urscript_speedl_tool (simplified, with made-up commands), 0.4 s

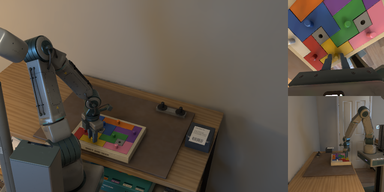R -165 1292 1404, 0 100 0, 63 0 -78, 27. Base. Camera 1363, 3 59 80, 100 -6 0

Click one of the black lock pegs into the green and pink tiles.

speedl(in_tool([0.001, 0.002, -0.017, 0.00, 0.00, 0.00]), a=5)
rq_move(179)
set_base([0.000, 0.000, 0.000])
